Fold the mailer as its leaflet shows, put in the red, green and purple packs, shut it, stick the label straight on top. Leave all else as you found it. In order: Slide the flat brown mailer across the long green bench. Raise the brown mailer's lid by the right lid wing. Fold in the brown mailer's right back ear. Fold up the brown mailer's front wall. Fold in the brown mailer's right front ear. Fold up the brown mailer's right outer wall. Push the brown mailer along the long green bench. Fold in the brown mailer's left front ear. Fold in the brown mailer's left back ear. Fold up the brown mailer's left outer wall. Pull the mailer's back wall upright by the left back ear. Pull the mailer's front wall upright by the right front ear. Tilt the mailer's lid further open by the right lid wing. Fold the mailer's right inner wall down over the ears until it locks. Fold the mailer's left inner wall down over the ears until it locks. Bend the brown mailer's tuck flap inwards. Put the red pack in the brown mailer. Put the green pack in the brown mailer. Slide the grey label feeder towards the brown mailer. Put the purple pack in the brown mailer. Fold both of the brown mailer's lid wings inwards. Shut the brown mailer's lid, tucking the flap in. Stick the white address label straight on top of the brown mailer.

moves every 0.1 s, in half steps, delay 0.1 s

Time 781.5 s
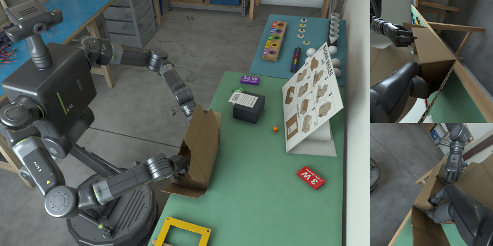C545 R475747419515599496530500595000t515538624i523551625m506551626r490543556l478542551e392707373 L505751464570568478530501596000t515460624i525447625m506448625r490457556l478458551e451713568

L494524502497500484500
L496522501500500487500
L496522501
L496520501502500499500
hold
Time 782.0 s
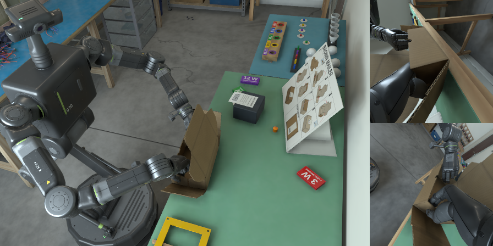C545 R475747419515599496530500595000t515538624i523551625m506551626r490543556l478542551e392707373 L505751464579556475530500596000t515460624i525448624m506448626r490457556l478458551e446719570

hold
R502500499500500500500
hold
hold
hold
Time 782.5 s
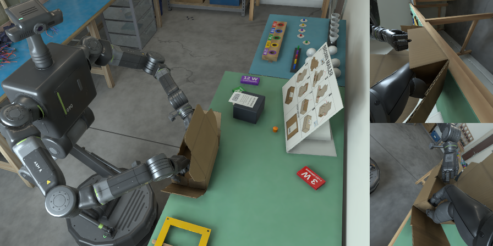C545 R475747419514599496530499595000t515538624i523551625m506551626r490543556l478542551e392706373 L505751464579556475530501596000t515460624i525448624m506448626r490457556l478458551e446719570

R500500500500500500500t503514495i500496498m499492495
Lt507473486
hold
hold
R500500500500500500500 L497520503
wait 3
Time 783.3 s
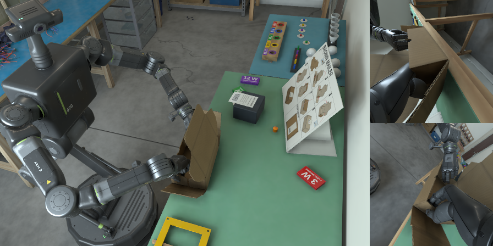C545 R475747419513599497530499595000t515536624i524551625m505551626r490543556l478542551e392706373 L505751464579556475530501595000t515460624i525448624m506448626r490457556l478458551e446719570

hold
Rt501508497i499498499m500495497
Rt500501500i500499500m500499500
Rt500499500i500501500m500501500 Lt508472487i495513494
Rt500499500i500502500m500502500
Rt500498500i500503500m500502500
Rt500498500i500503500m500503500
Rt500492500i500510501m500511500r500498502l500499501
R500498500t500487500i500515501m500516500r500499504l500499503
Ri500515501m501515500l500499503
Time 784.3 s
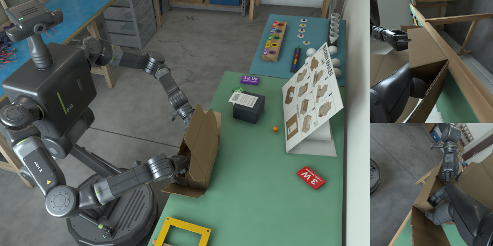C545 R475747419513599496530499595013t515531624i524559625m505559626r490542557l478541552e392706373 L505751464579556475530501595000t515460624i525448624m506448626r490457556l478458551e446719570

Rt500494500r500499507l501498506
Rr500499505l500499503
Rr500499505l500500503
Rl500500502
hold
R500502500
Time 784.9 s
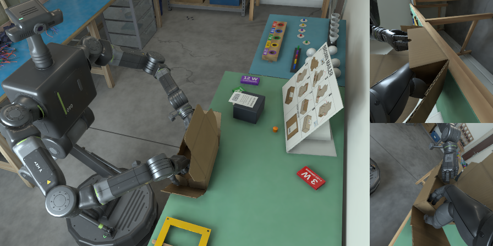C545 R475747419513599496530499595034t515522624i524571626m506571626r490540566l478539558e392706373 L505751464579556475530501595000t515460624i525448624m506448626r490457556l478458551e446719570

R500506497497500497500l501500501
R497502497
R496488498
R494466500
R493444501499502498500
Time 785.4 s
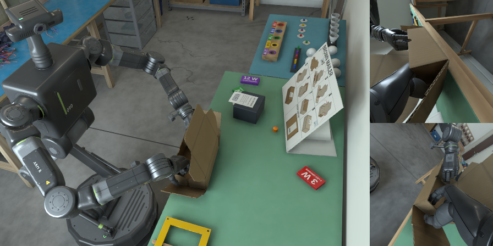C545 R475747418515599495530500595034t515522624i524571626m506571626r490540566l479539559e391706373 L505751464579556475530501595000t515460624i525448624m506448626r490457556l478458551e446719570

R493432495499506496500
R498434486497510490500
R504444471494518484500
R509456458490524479500
R514462449491530477500
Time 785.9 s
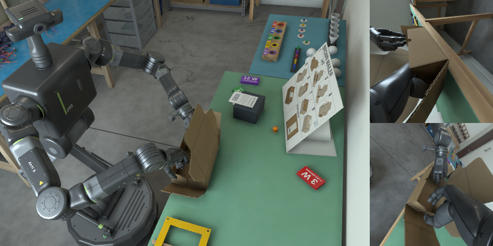C545 R474734416520598492536500593034t515522624i524571626m506571626r490540566l479539559e389702369 L505751464579556475530501595000t515460624i525448624m506448626r490457556l478458551e446719570

R517466446489532475500
R523468449491528477500
R531474456492524481500
R541480462495516488500
R554488470497510497500
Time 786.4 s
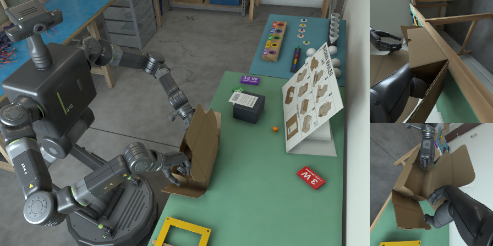C545 R480725402535591477557498582034t515522624i524571626m506571626r490540566l479539559e383699364 L505751464579556475530501595000t515460624i525448624m506448626r490457556l478458551e446719570

R562492477500504503500
R565496481501502507500
R564502483501500507500
R561508485501500507500e554480536
R558516488501500507500
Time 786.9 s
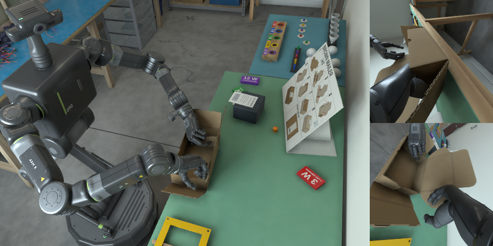C545 R494724397531592477560500580033t515522624i524571626m506570625r490540566l479539559e393697370 L505751464579556475530501595000t515460624i525448624m506448626r490457556l478458551e446719570

R553522492502500509500
R549526496504500507500m500502500
R541526496502500506500m500503500
R528518500
R511506501m500505501
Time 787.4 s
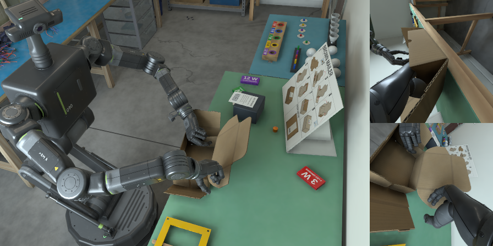C545 R505729395526594479559502580032t515522624i524571626m506568624r490540566l479539559e405694380 L505751464579556475529501596000t515460624i525448624m506448626r490457556l478458551e446719570

R490490503499502498500m500506501
R471478503499502496500m500507502
R457472505498500494500
R450472506498500491500m500505502
R446474504499496493500
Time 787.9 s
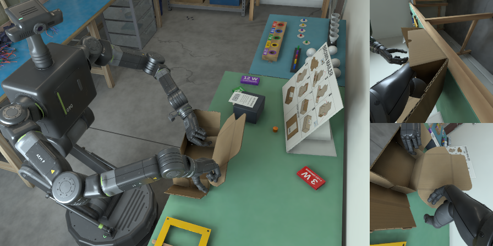C545 R501726396528593478560501580034t515522624i524571626m506573625r490540566l479539559e402694377 L505751464579556476529501596000t515460624i525448624m506448626r490457556l478458551e446719569

R444480493505494496500
R444484477513486502500m500500499
R444490458522480508500m500497499
R443494448527476511500
R444496443532474513500
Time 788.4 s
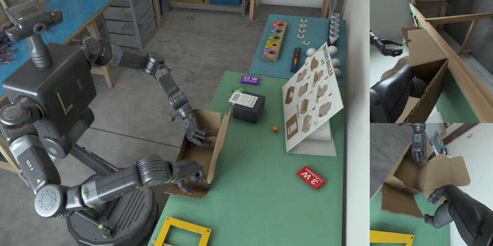C545 R488723391530595489552493585035t515522624i524571626m506573625r490540566l479539559e391696368 L505751464579556476529501596000t515460624i525448624m506448626r490457556l478458551e446719570

R445500447533474511500m500499500
R444510453533474511500
R444522461533474511500
R444534468533476511500 Lt509472486m500505498
R448538476533480511500
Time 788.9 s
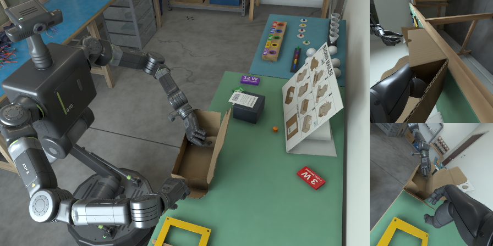C545 R474725381521596520534473590034t515522624i524571626m506572625r490540566l479539559e387698366 L505751464579556475529501596000t515460624i525448624m506448626r490457556l478458551e446719570

R455536481529482510500
R468526487522488508500
R482514494
R494504500503498503500
hold
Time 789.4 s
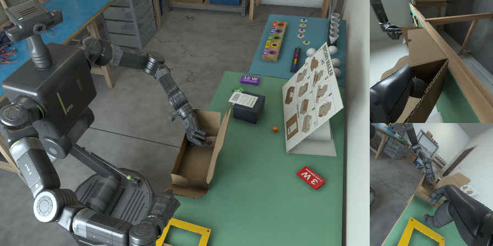C545 R466731378513591539527459587034t515522624i524571626m506572625r490540566l479539559e388701368 L505751464579556475529501596000t515460624i525448624m507448626r490457556l478458551e446719570

hold
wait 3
R501498504
hold
hold
hold
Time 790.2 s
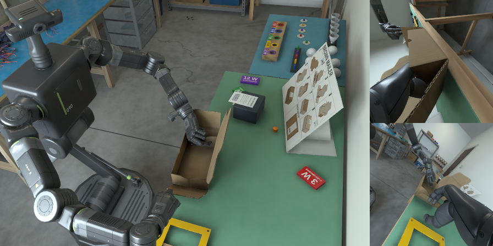C545 R466731378512591539527459587034t515522624i524571626m506572625r490540566l479539559e388701368 L505751464579556475529501596000t515460624i525448624m507448626r490457556l478458551e446719570

R507520505500498500500
R515540511500496500500
R521546524
R523532536498496501500e520506517
R520508546
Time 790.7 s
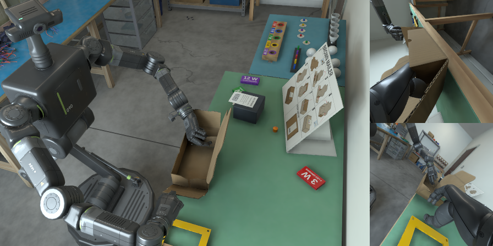C545 R468738381511591539525459588034t515522624i524571626m506572625r490540566l479539559e392702371 L505751464579556475529501596000t516460624i525448624m507448626r490457556l478458551e446719570

R518484553
R514468551
R513462549
R512462548
R513464549
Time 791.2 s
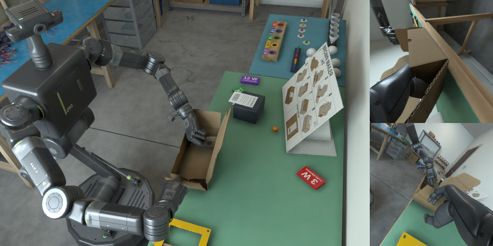C545 R472734392510592539525460588034t515522624i524571626m506572625r490540566l479539559e392703372 L505751464579556475530501596000t516460624i525448624m507448626r490457556l478458551e446719570

R514472554
R515480555
R515486558e506502508
R518492558e509502508
R518496558e510506512
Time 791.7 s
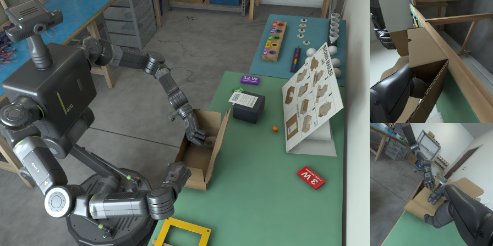C545 R475728405510592539525460588034t515522624i524571626m506571625r490540566l479539559e393704373 L505751464579556475530501595000t516460624i525448624m507448626r490457556l478458551e446719570

R517506557e511512517
R513516549
R511530541
R507536530
R506536519
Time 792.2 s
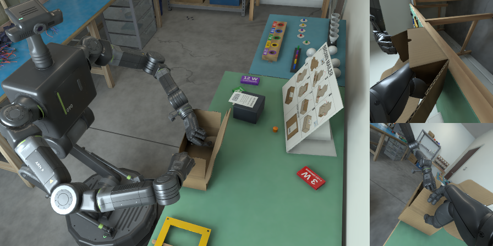C545 R479732416511591539525459588033t515522624i524570625m506571625r490540566l479539559e396706377 L505751464579556475530501595000t516460624i525448624m507448626r490457556l478458551e446719570

R502526509i500501500
R500514503i500501500
hold
Rm500499500
Lm499506497
R497508500
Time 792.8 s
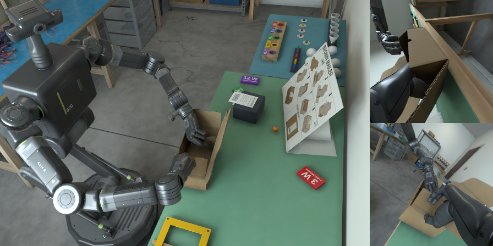C545 R479735418511591539525459588034t515522624i524571625m506572625r490540566l479539559e396709378 L505751464579556475530501595000t516460624i525448624m507448626r490457556l478458551e446719570

R497518503496502501500
R494528505490504503500
R495536507481504506500
R496538508475502508500i500499500
R499538508467500510500m500498500
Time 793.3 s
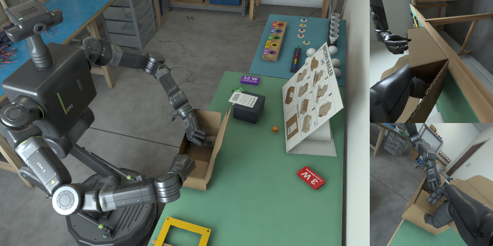C545 R479740419510594533527466590035t515522624i524572626m506572625r490540566l479539559e395710378 L505751464579556475530501595000t515460624i524448624m507448626r490457556l478458551e446719570

R499534508463500513500
R499528508459500514500
R501526507459500514500i500502500e525470508
R501522507459500514500
R501522507459500514500i501505501m500501500
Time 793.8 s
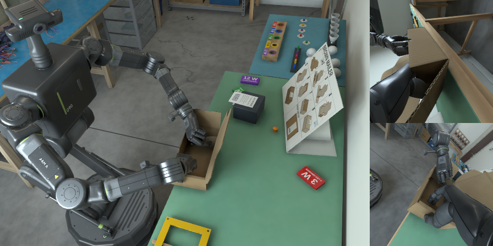C545 R479746420501600504529496596032t515522624i523567624m506571625r490540566l479539559e399705379 L505751464579556475530501595000t515460624i524448624m507448626r490457556l478458551e446719570

R501522504461500512500i501506501
R501522504461500512500t501500501i501506502
R501520502461500512500t501501501i500506502
R500516500462500511500i500503501
R499512498468500509500i500498500
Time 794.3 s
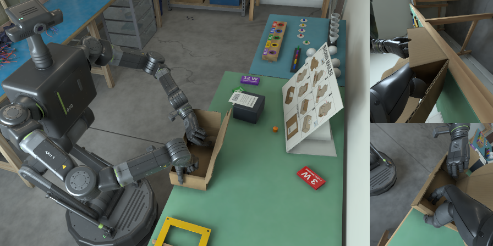C545 R479749420492597476528525593037t515521625i524574626m506572625r490540566l479539559e406699384 L505751464579556475530501595000t515460624i524448624m507448626r490457556l478458551e446719570

R500508500477500507500i500497499
Rt500503499
hold
Rt500506499m500499501
R500502500t500504500i500499500
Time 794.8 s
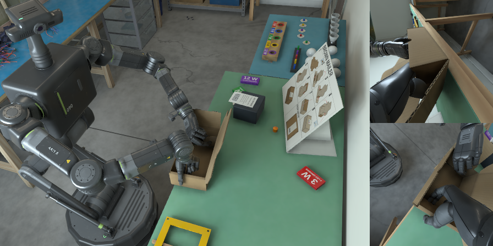C545 R479750420488591461527541587037t515520625i524572625m506572625r490540566l479539559e410697388 L505751464579556475530501595000t515460624i524448624m507448626r490457556l478458551e446719570

Rt500511498i499495499m500496499r500500499l500500499
R500504503496500501500t502525493i499488497m500490496r500500497l500500498
R500504503493500501500t504538486i498482495m499483493l500500497
R501502504494500502500t504538484i498481494m499482492r500500497
R501500507t503534486i498485495m499486495r500500497l501501498
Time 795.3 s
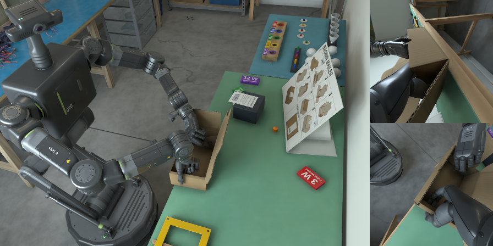C545 R478751418488590459527543586014t516532622i523560623m506561621r490540563l479539557e410697388 L505751464579556475530501595000t515460624i524448624m507448626r490457556l478458551e446719570

R501500510t503532486i499489496m500492498r500500497l501501498
R502498509t503532485i499491497m500492498r500500497l501501498
R501498507r500500497l500500498
R501498507l500500498
R501498507i498490496r500501497l500500498
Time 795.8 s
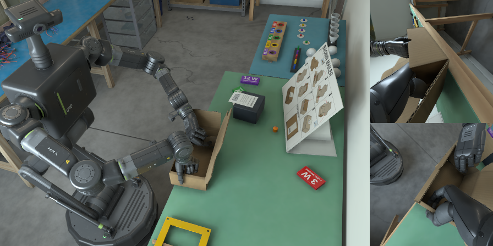C545 R478750417488591459527543586007t516535622i523557623m505558621r490540559l479540554e410697388 L505751464579556475530501595000t515460624i524448624m507448626r490457556l478458551e446719570

R501498504498500501500l500501498
R500496503509500498500
R500494500519500494500
R500494503517500496500t502530485i499489495r499501499l500501499
R501496504509500498500t503533484i498484494m500486495
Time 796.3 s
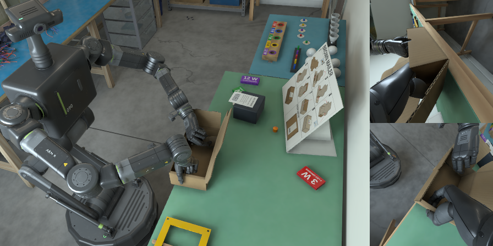C545 R478750417490594467528535590006t516537621i522557623m505558622r491541557l479541552e408698385 L505751464579556475530501595000t515460624i524448624m507448626r490457556l478458551e446719570

hold
Ri498483493m500485494r500502500
hold
Rt503534482
Lt510473487i496512495m499507497
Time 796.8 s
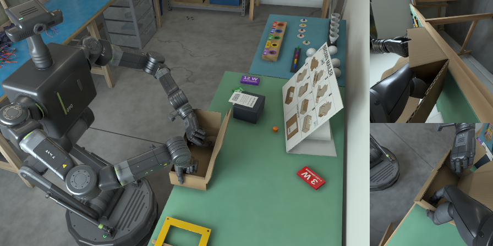C545 R478750417490595469528533590005t516536623i521556624m507557623r490543556l478542551e407698384 L505751464579556475530501595000t515460624i524448624m507448626r490457556l478458551e446719570

hold
hold
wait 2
R499496498515498496500t501531484i500486494m498488494
R499492496529498491500t499524490i500490496m498491496r500500499
R496490493538500489500t498516494i501495498m498495498e467518470
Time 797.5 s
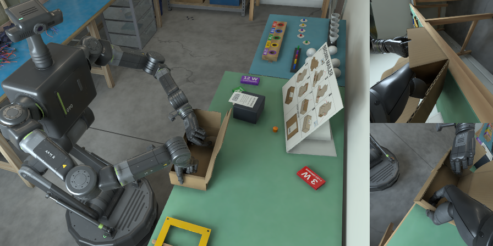C545 R478750417491595471528530591005t516537622i522556624m507557623r490543556l478542551e406699384 L505751464579556475530501595000t515460624i524448625m506448626r490457556l478458551e446719570

R498490494539500488500t498511497i500497499m499497499
R498490494539500488500t497508498i500497499m500498499
R498490491541500489500t497506498i500499499m500499499
R498492491541500489500t498505498m500501500
R498492488541502489500t498505498i499500500
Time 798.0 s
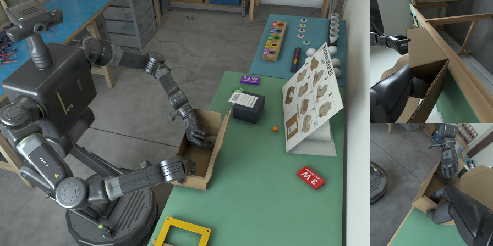C545 R478748417501600502528498596007t514535624i524557624m506557624r490544555l478542551e399705378 L505751464579556475530501595000t515460624i524448625m506448626r490457556l478458551e446719570

R498496488542502488500t498507498i499498500m500498500
R498498488539502488500t498507499
R499500490528502492500t499506498i500496499
R499498493t499507498
Ri500496499m500496498r500499500
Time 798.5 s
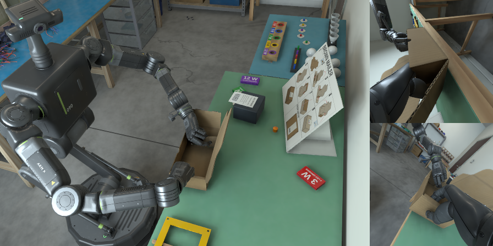C545 R478747417510595530527469591011t514533624i523559625m506559625r490544556l478542551e393712378 L505751464579556475530501595000t515460624i524448625m506448626r490457556l478458551e446719570

hold
Rt500507498l500499501
Rt500508498r500500501
Rt501514496i499494498m499494497
Rt502519494i498491497m499491496
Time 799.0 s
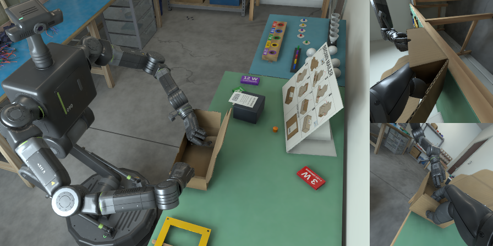C545 R478747417511594533527466590010t514534624i524558625m506559625r490543557l478541551e393712378 L505751464579556475530501595000t515460624i524448625m506448626r490457556l478458551e446719570

Rr500500499
Rt502518494i498492497m500492496
R499506498498500501500i499491497m500492496l500501499
R497514500497500503500m500491496 Lt509473487i497511495m499508496
R496518501495500504500m499491496
R496522501494500505500
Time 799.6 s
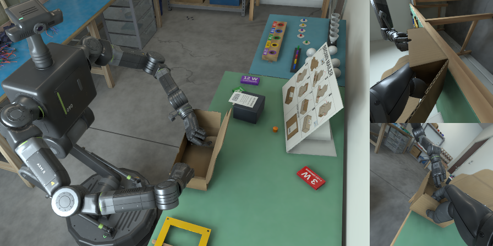C545 R478748416511594531527467590005t514536624i524556625m507557625r490543557l478542551e393712378 L505751464579556475530501595000t515460624i523448625m506448626r490457556l478458551e446719570

R496526501490500506500
R494530502488500508500
R494534502489500509500t503519493m500492496r500500499
R494536502489498509500
R494538502
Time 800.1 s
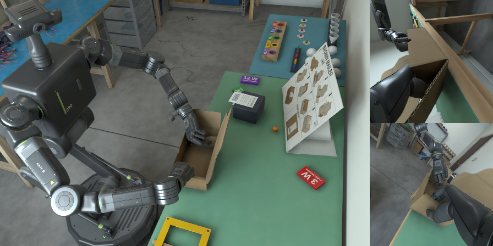C545 R478748416510596525528473592005t515537624i525556625m506557625r490544556l478542551e394711378 L505751464579556475530501595000t515460624i523448624m505448626r490457556l478458551e446719570

hold
hold
R493542501495500510500 Lt509473487i498510495m500509495
R493544504491500511500
R493548504486500512500
R493552504488498513500
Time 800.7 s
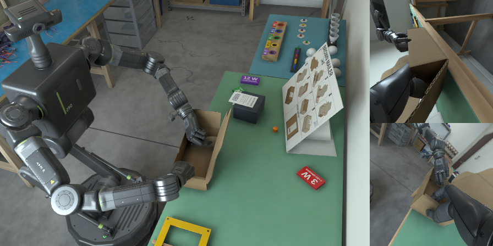C545 R478748416510597521528477593004t515537624i525556625m507556625r490544555l478542551e394710378 L505751464579556475530501596000t515460624i523448624m506448626r490457556l478458551e446719569

R491552502
hold
hold
R493540501e503502503
R494528502
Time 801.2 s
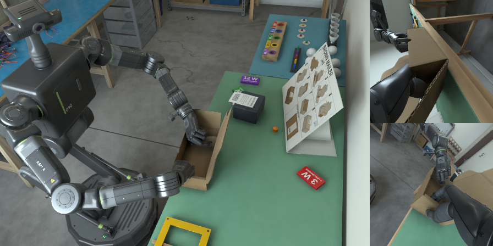C545 R478748417509598516528482594004t515537624i525556625m507556624r490543554l478542551e395709378 L505751464579556475529501596000t515460624i523448624m506448626r490457556l478458551e446719569

R496518501
R497508503
R498502501
R498498501
R498496501
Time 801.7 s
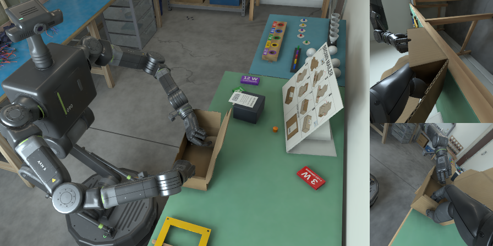C545 R478748417505599515529484594004t515537624i524556625m507556624r490544555l478542551e396708377 L505751464579556475530501595000t515460624i523448624m506448625r490457556l478458551e446719570

L498520504
hold
hold
R499498498509500498500t502517493i498493497m499494497
R497498497519500494500t502514495i498494498m499495498
R498498494528500492500t502512496i498495498m500496498
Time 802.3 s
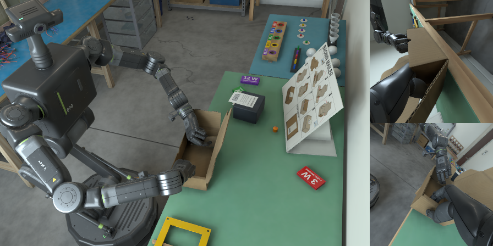C545 R478748417505599516528483594005t515536624i524556625m506556624r490544555l478542551e396708378 L505751464579556475530501595000t515460624i523448624m506448625r490457556l478458551e446719570

R498498494528500492500t502511497i499496499m500497499
R499498496519500494500t502510497i499496499
Rt501509497
Rt501508497
Ri499496498
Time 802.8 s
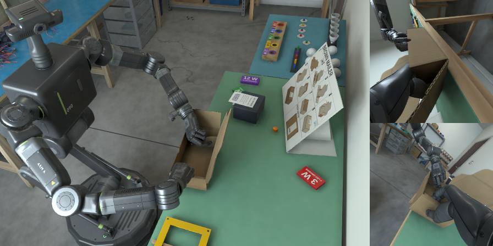C545 R478748416510594532527466590006t515536624i524557626m506557625r490544556l478542551e394712378 L505751464579556475530501595000t515460624i523448624m506448625r490457556l478458551e446719570

Rt501508498m500497498 Lt508473487i498509496
Rt501513496i499494498m500495497r500499501l501499501
R500498500503502500500t502519493i498491496m499491495
Rt502519493
Rt502519493i498490497r499500499
R500502500l500501499
R498510501497500503500
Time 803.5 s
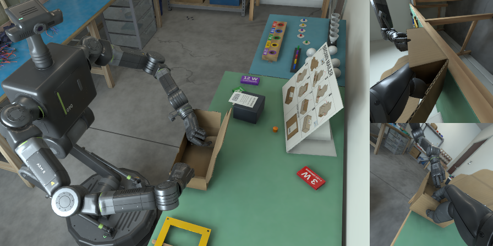C545 R478747416510594533528465590005t514537624i523557625m506557625r490543557l478541552e393712378 L505751464579556475530501595000t515460624i523447624m506448625r490457556l478458551e446719570

R497518503494500502500r500500499
R497520503493500504500
R497524503491500505500
R497528503490500506500
R495532504488500508500
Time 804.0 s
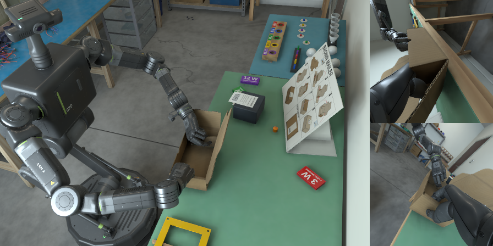C545 R478748416510595529528469591005t515537624i524556626m506557625r490543556l478542551e393712378 L505751464579556475530501595000t515460624i523447624m506448626r490457556l478458551e446719570

R495536504488498508500
R494538502489498509500
hold
hold
hold
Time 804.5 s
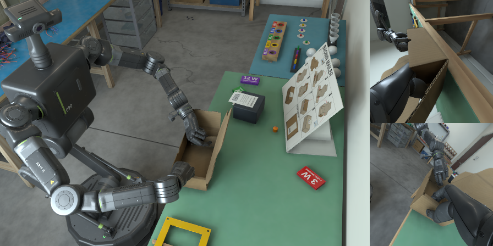C545 R478748416510597523528475593005t515537624i524556626m506557625r490543555l478542550e394710378 L505751464579556475530501596000t514460624i523447624m506448626r490457556l478458551e446719569

R494542502494498508500
R494544502489498509500
R493548504486500512500
R494550502488500513500
R494550502
Li499509497m499510494
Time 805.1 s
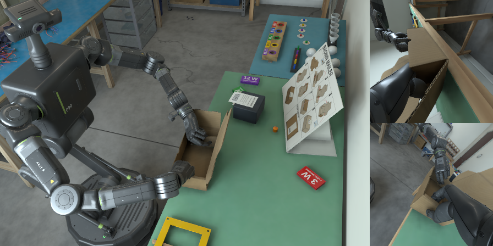C545 R478748417509598518529480594004t515537624i524556625m506556624r490543554l478542550e394709377 L505751464579556475530500596000t514460624i523447624m506448626r490457556l478458551e446719569

hold
hold
R496538501
R496526501
R498518501
R498508501
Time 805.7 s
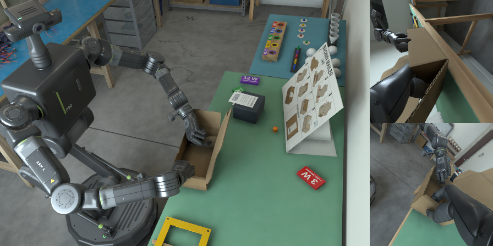C545 R478748417508598517529482594004t514537624i523556625m506556624r490543554l478542550e395709377 L505751464579556475530501596000t514460624i524448624m505448625r490457556l478458551e446719569

R501502502
R501498502
R501496502
R500496503498500501500
hold
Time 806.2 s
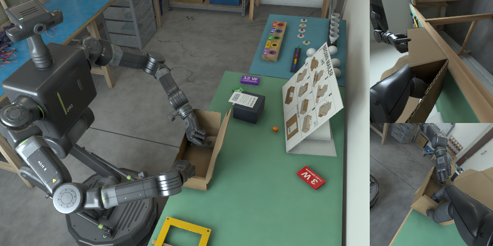C545 R478748417505599516529483594004t514537624i523556625m506556624r490543555l478542551e396708378 L505751464579556475530501595000t515460624i524448624m505448625r490457556l478458551e446719570

Li497510496m500510495
R500500500
R498504501
R498510501496498501500
R498516501493498501500
R497520503491498502500e503496500
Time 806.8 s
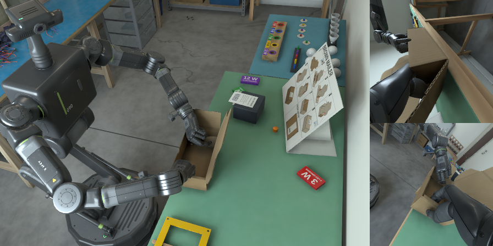C545 R478748417505599515529484594004t514537624i523556625m506556624r490543555l478542551e396708378 L505751464579556475530501595000t515460624i523447625m506448625r490457556l478458551e446719570

R496526501490500503500
R496530501490500506500
R496532501490500506500
hold
hold
